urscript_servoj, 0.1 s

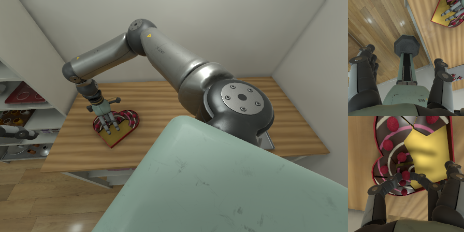R joints 94 31 -116 77 -68 8 -10, 602 -248 856, -1 -1 -100, -84 55 1, 15, tips 0 -17 144, 23 86 140, 0 16 146, -23 87 141. L joints 147 19 -108 111 -72 50 -88, 408 48 1225, 0 0 -100, 0 -100 0, 126, tips 0 76 145, 23 -74 147, 0 -74 147, -23 -74 147. Torso joints 748. Base. Head -60 54. Camera 92 -64 1464, 29 -50 -81, -87 -50 0
servoj([1.6379, 0.5497, -2.0208, 1.3448, -1.1885, 0.1462, -0.1809]) # right
rq_move(225) # right
set_thumb([0.000, -0.017, 0.144]) # right
set_index([0.023, 0.086, 0.140]) # right
set_middle([0.000, 0.016, 0.146]) # right
set_ring([-0.023, 0.087, 0.141]) # right
servoj([2.5583, 0.3294, -1.8783, 1.9337, -1.2598, 0.8794, -1.5431]) # left
rq_move(0) # left
set_thumb([0.000, 0.076, 0.145]) # left
set_index([0.023, -0.074, 0.147]) # left
set_middle([0.000, -0.074, 0.147]) # left
set_ring([-0.023, -0.074, 0.147]) # left
set_torso([0.748])
set_base([0.000, 0.000, 0.0000])
set_head([-1.0497, 0.9493])

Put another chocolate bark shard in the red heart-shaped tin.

servoj([1.6287, 0.5474, -2.0229, 1.3385, -1.1812, 0.1426, -0.1834]) # right
rq_move(255) # right
set_thumb([0.000, -0.014, 0.143]) # right
set_middle([0.000, 0.010, 0.144]) # right
set_base([0.000, 0.000, -0.0001])
set_head([-1.0473, 0.9494])
